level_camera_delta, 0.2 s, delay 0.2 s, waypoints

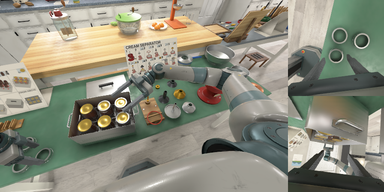R -120 442 304, -77 26 -59, 61 0 -79, 100. L -522 597 103, 0 100 0, -68 0 73, 90. Base. Camera 653, 0 79 61, 100 0 0

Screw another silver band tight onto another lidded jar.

R500500500500500500500 L500520500 B499500500
